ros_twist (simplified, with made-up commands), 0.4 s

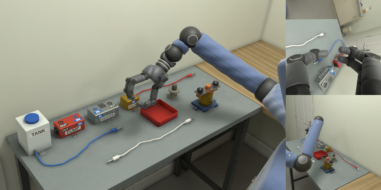R 761 -135 189, 2 81 -58, 46 51 73, 25, tips 0 -25 159, 15 23 160, -15 23 160. Base. Camera -104 751 1072, 56 -61 -56, -70 -71 6

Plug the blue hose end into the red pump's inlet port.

twist: {linear: {x: 0.025, y: 0.021, z: -0.030}, angular: {x: -0.34, y: -0.21, z: 0.57}}
gripper: {position: 0.025}
thumb: {thumb_x: 0.000, thumb_y: 0.000, thumb_z: 0.000}
index: {index_x: 0.000, index_y: 0.000, index_z: 0.000}
middle: {middle_x: 0.000, middle_y: 0.000, middle_z: 0.000}
cmd_vel: {linear: {x: 0.000, y: 0.000}, angular: {z: 0.000}}
